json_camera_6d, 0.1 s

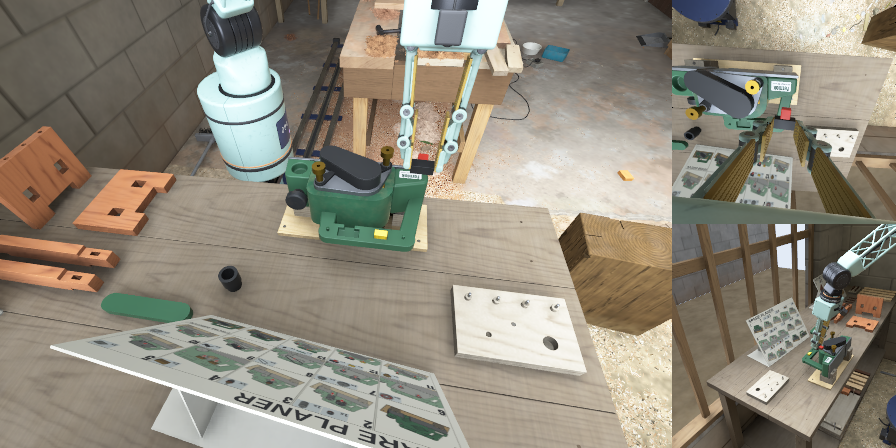R 150 -119 536, 0 79 62, 97 15 -19, 39. Camera 582, -4 -64 -77
{"arm": {"position": [0.150, -0.119, 0.536], "rotation": [0.243, -0.598, 0.764, 0.970, 0.149, -0.191], "gripper": 0.039}}

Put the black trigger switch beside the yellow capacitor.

{"arm": {"position": [0.098, -0.105, 0.520], "rotation": [0.222, -0.595, 0.772, 0.975, 0.148, -0.167], "gripper": 0.029}}
